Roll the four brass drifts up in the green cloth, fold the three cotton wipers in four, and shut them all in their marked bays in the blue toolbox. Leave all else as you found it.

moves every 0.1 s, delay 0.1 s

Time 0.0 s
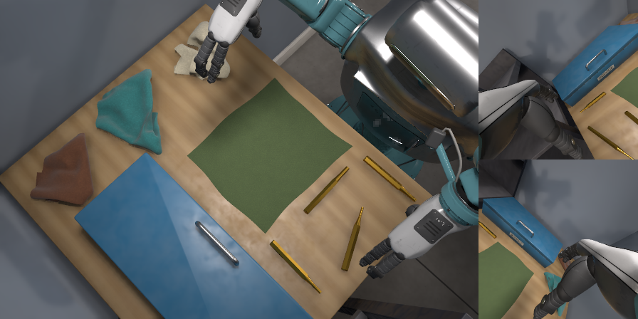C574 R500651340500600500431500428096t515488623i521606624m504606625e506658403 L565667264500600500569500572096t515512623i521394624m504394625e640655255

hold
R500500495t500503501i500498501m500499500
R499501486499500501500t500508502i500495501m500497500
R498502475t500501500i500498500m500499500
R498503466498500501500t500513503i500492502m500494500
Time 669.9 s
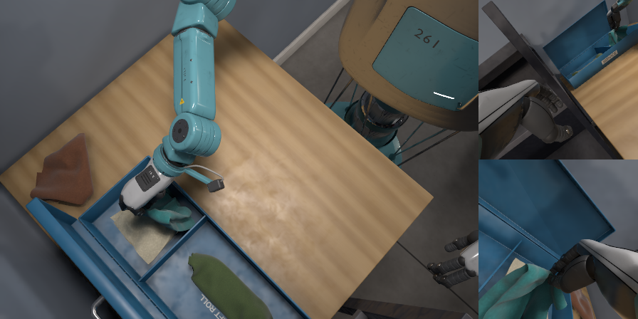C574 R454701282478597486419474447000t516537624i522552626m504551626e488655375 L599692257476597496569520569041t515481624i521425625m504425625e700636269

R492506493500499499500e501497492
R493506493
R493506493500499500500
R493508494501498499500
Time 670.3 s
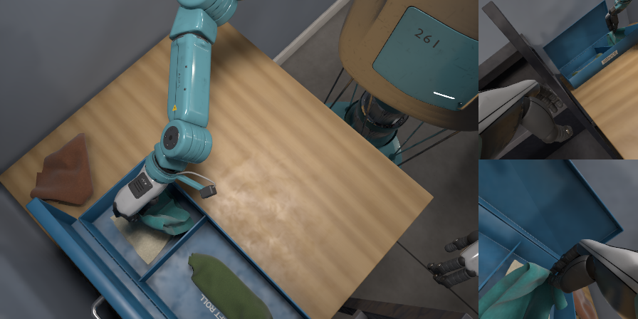C574 R451704279479597486420475446000t516537624i522552626m504551626e488655372 L599692257476597496569520569041t515481624i521425625m504425625e700636269

R493509494
R494509494500498499500
R494509495
R494509495501499500500
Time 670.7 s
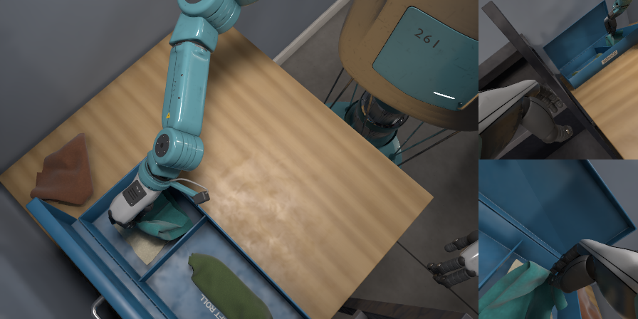C574 R448708277481597486421477444000t516537624i522552626m504551626e490655368 L599692257476597496569520569041t515481624i521425625m504425625e700636269

R495510495501498499500
R496510496
R496510497501498499500
R497509498
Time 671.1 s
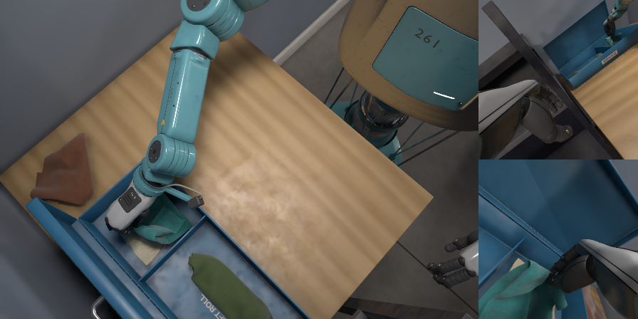C574 R446712275483598487422478442000t516537624i522552626m504551626e491656365 L599692257476597496569520569041t515481624i521425625m504425625e700636269

R498507498500499500500
R499505498
hold
hold
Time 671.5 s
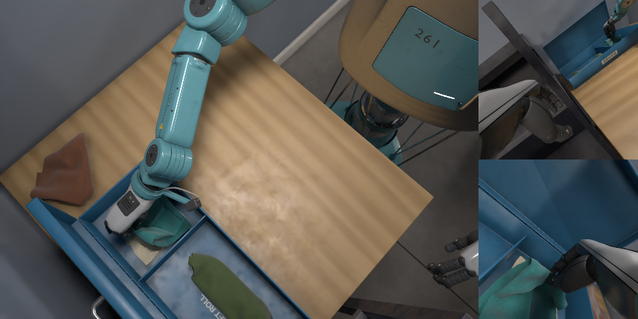C574 R445715274483598487422479440000t516537624i522552626m504551626e492656363 L599692257476597496569520569041t515481624i521425625m504425625e700636269

hold
R499500500
R499501500500499499500t501514495i498491496m501496497
Rt500504498i499501499m500504499
R499500499t500501500i499504500
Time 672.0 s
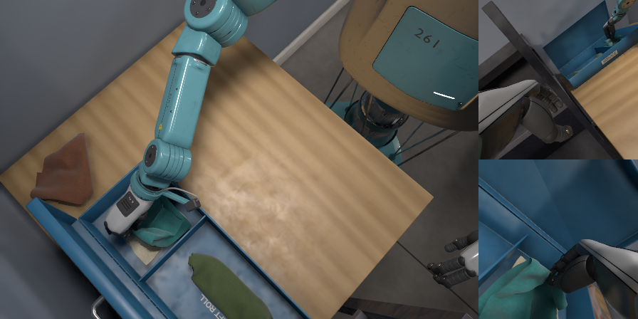C574 R445715274484598487423479440000t516538624i521552626m504552625e492656363 L599692257476597496569520569041t515481624i521425625m504425625e700636269

R499499499t499494500i500511500m500510500
R500498499t499496501i500506500m500506501
R500497499t499491501i500509500m500509501
R499496500t500497500i500502499m500502500
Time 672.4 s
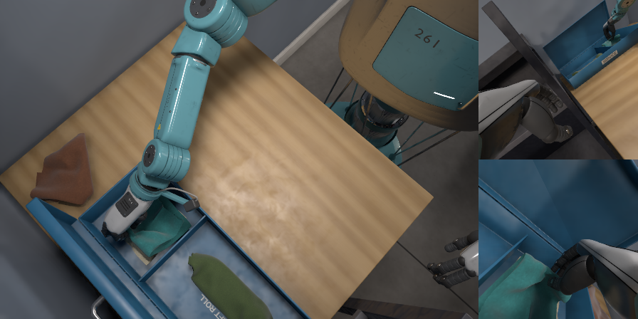C574 R445714273484598487423479440013t515533624i521561626m504561626e492656363 L599692257476597496569520569041t515481624i521425625m504425625e700636269

R499494500t500493500i500506500m500506500
R500491501t500499500i500501500m500501500
R500487502501501500500t500494500i500506500m500506500
R500484502t500498500i500502500m500502500
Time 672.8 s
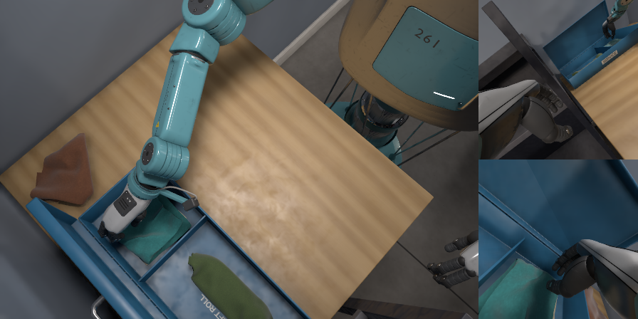C574 R444711274484598487423480440022t515529624i521565625m504565626e491655364 L599692257476597496569520569041t515481624i521425625m504425625e700636269

R500482502500501500500t500496500i500504500m500504500
R500481503500502500500i500501500
R500481504500502500500t500497500i500502500m500503500
R501481504500502500500i500502500
